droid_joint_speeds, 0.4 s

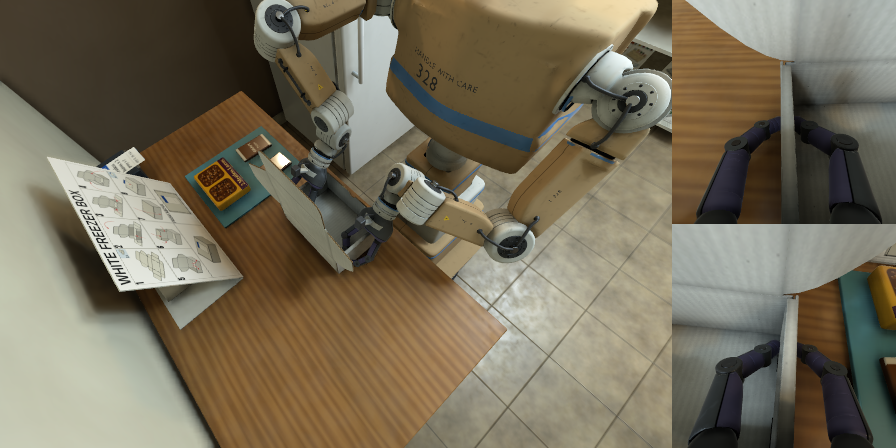R joints 98 10 -125 110 -64 -50 -83, 486 -155 851, 72 -1 -70, 4 -100 5, 4, tips 0 -11 146, 0 10 146. L joints 40 5 -51 100 -67 -95 -153, 475 69 856, 73 2 -68, 1 -100 -2, 4, tips 0 15 145, 0 -6 146. Torso joints 468. Base. Camera 634 281 1574, -25 -39 -89, -75 66 -8

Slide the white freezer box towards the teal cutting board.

[0.01, 0.01, 0.01, 0.01, 0.00, 0.02, 0.00, 0.89, 0.000, -0.010, 0.001, 0.000, 0.014, -0.003, 0.00, -0.01, 0.02, 0.00, 0.00, -0.01, -0.02, 0.91, 0.000, 0.009, 0.001, 0.000, -0.009, -0.001, 0.000, 0.000, 0.000, 0.000]
